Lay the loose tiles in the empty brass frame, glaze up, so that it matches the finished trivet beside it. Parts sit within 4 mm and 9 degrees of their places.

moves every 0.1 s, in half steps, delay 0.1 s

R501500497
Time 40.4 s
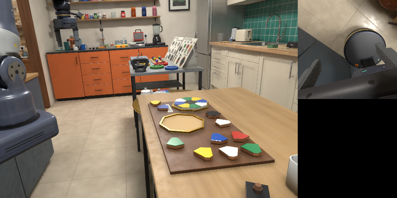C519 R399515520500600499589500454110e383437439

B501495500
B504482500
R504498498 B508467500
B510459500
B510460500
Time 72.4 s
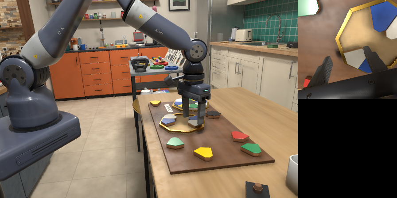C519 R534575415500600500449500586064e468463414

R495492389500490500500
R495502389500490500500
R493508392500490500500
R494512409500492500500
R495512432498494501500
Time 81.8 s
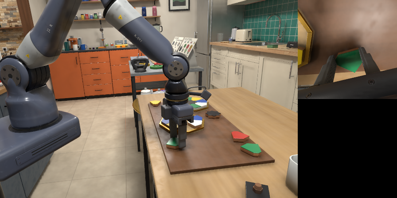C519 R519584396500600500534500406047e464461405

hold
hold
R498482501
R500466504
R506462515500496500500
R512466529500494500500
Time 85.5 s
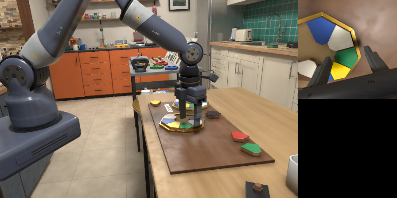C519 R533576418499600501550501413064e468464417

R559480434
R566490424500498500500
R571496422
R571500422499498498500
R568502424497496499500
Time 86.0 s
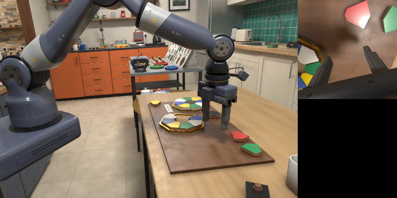C519 R552574398499600501551501414064e477476406

R568506424
R565510429
R549510447
R533508464499498498500
R516504482
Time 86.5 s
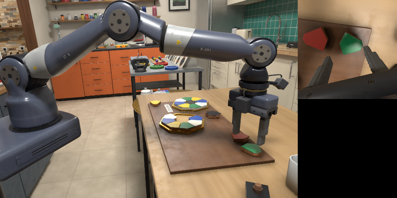C519 R567577382499600500553501415064e487498398

hold
hold
hold
hold
R500514500
R500530500502502499500
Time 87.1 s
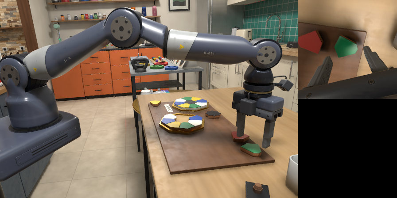C519 R568577381499600500553500415064e487500398

R500532500
R500522500
R498514501
R498506501500500500460
R499502503500500500460
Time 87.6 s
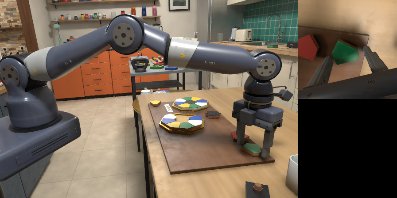C519 R568584381499600501552501415064e488503397

R497500503500500500460
R496498502500500500460
R498498501499500498460
R500498500499500498490
R498498501500500500490
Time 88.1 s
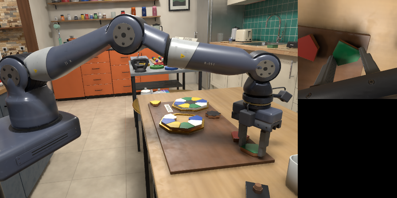C519 R568584381500600501552501415048e488502397

R498498501500500500490
hold
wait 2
R498482501
R497466503
R489458515
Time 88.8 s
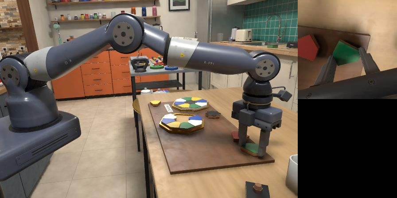C519 R568582381500600501552501415047e488500398

R475462532
R461466556
R447476575
R443486585501502502500
R441494586
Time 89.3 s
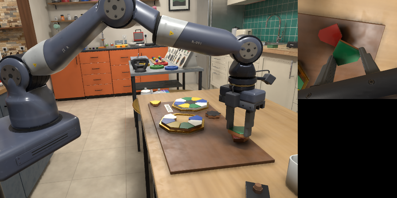C519 R558574395500600500552500415047e480480406

R439498587
R441498586500502500500
R441498586
R439498587
R438502589
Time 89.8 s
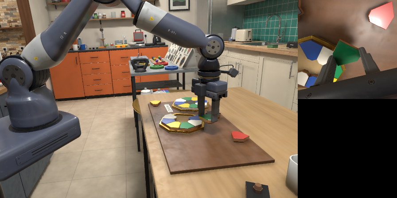C519 R542574419500600500551500414047e471467418

R440506588500502500500
R443508585
R445510580501502502500
R457510562
R471508540
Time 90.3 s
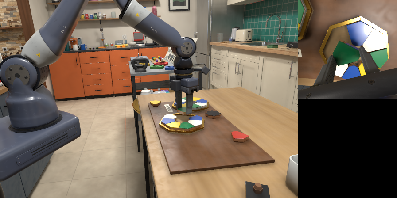C519 R527576442500600500549500413047e464461429

R486504519
hold
hold
hold
R497506499
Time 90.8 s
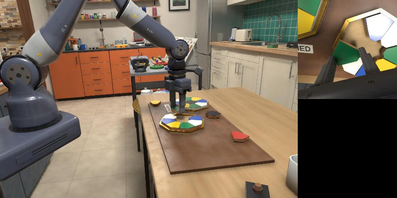C519 R524577446499600500549500413047e464461431

R499512498
R500512496
R500512494
R498512496
R499512498
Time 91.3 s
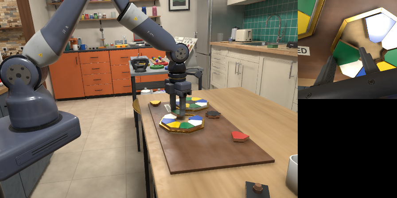C519 R524581445499600500549501413047e466463430

R498510501
R499508503
R499504503
hold
hold
R498500501500500500510
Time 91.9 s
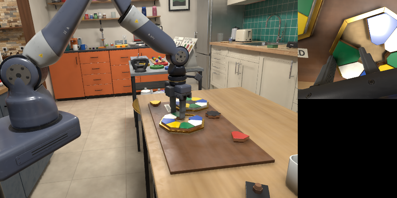C519 R524583445499600500550500413047e466464431

R498500501500500500507
hold
hold
R499492498
R499480498
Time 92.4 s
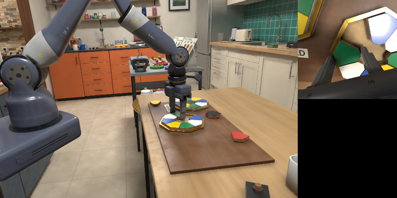C519 R524582445499600500550500413054e466464431

R494470507500500500509
R488466523500502500500
R477468542500504500500
R466474562500506500500
R457484579500506500500
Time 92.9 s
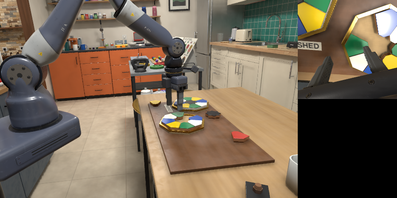C519 R519574454499600500547500412063e460459434

R453492585500506500500
R455498584500506500500
R455500584500506500500
R453504585502506499500
R454510582502506499500
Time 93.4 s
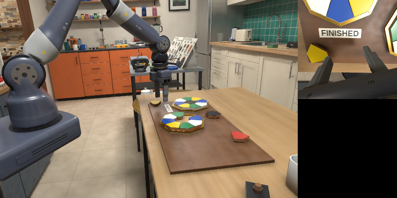C519 R507574477500600499542500409063e453458446

R462512570501506502500
R473510550501504502500
R484506529
R494502511502502499500
R498500501
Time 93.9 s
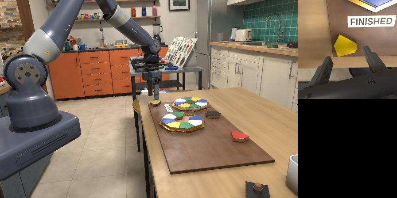C519 R501576489500600500538500408063e452460452

hold
hold
hold
R500516500
R501532502
R501532502
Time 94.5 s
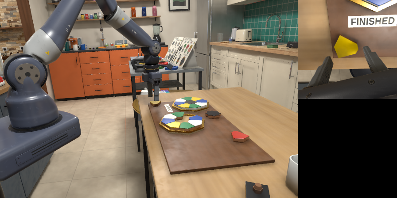C519 R501580490500600500538500408063e453462454

R500522500
R499514498
R499508498500500500460
R499502498500500500460
R499498498500500500460
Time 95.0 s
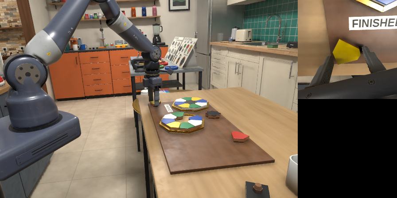C519 R501584490500600500538500408048e455464455

R499498498500500500460
R499498498500500500490
R499498498500500500490
R499498498500500500490
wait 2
R499482498
R500466496
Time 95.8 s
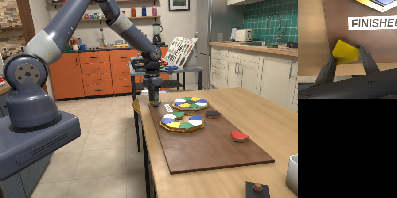C519 R501583489499600500538500408047e454463454

R510458483500506500500
R521462467500514500500
R539470444500524500500
R552478424500530500500
R561488413500534500500
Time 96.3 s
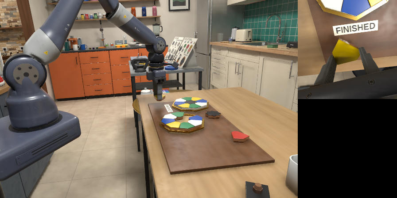C519 R509574478499600500523500403047e455459446

R560494412500538500500
R560500412499538498500
R558502412499536498500
R560508412500536500500
R556512418500534500500
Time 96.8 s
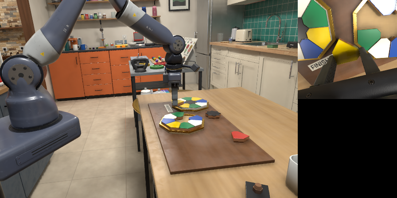C519 R526574454499600501488501401047e464462434

R543514436497526499500
R526510459497516499500
R513506479500508500500
hold
hold
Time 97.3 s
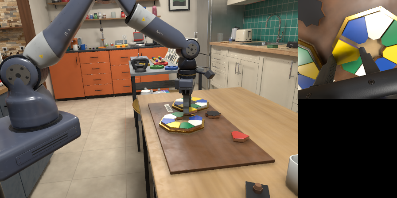C519 R533577444499600500474500404047e469466430

hold
R500504500499500498500
R499510498
R497514497
R496512495
R496512495
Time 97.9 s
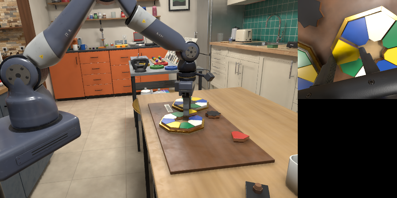C519 R533580444500600500474500404047e469467430

R497512499
R498510501
R501508502
hold
hold
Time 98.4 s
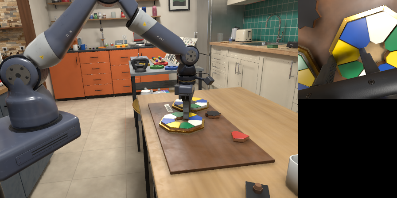C519 R533583444500600500474500404047e471468430

R498500501
hold
R498500501500500500510
R498500501500500500507
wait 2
R499496498
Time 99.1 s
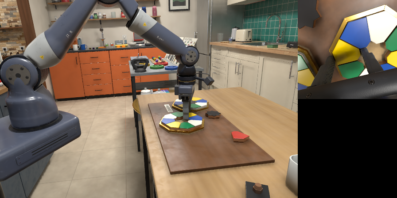C519 R533583444500600500474500404054e471468430

R499486498
R502474499500498500514
R514470503500490500500
R531472506500480500500
R556476509500466500500
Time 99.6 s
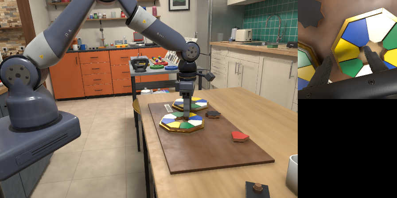C519 R535578444500600500479500402068e470468430

R575484512500454500500
R583494513500450500500
R580502514500450500500
R563506510500460500500
R543508508499474498500
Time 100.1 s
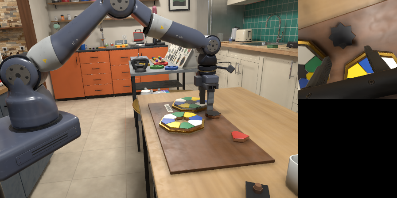C519 R557576448499600500524500403068e481484432

R521504504501486497500
hold
hold
hold
R497514499
